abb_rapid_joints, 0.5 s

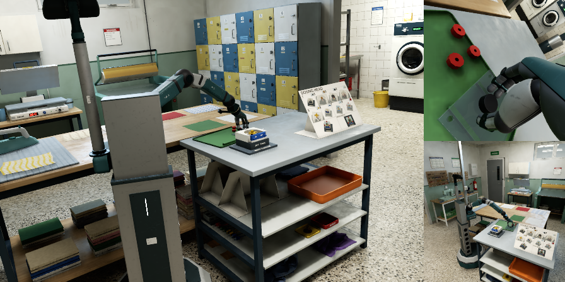R joints 57 57 68 17 -11, 462 -610 34, -9 -8 -99, 67 -75 0, 39, tips 15 20 124, 24 74 125, 7 74 125. Torso joints 641. Base. Camera -1596 -103 624, 95 -14 -29, -17 -98 -8
MoveAbsJ [57.3,57.3,68.0,17.3,-11.3], vmax, fine, tool0;
g_MoveTo 39.2;
Set_thumb [15.0,19.9,124.2];
Set_index [23.7,74.1,125.0];
Set_middle [6.7,74.2,125.4];
Set_torso [641.3];
Set_base [0.0,0.0,0.0];

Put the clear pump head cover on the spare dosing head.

g_MoveTo 25.6;
Set_thumb [15.1,27.2,124.2];
Set_index [23.7,67.3,125.0];
Set_middle [6.6,65.7,125.5];
Set_base [-0.1,0.0,0.0];
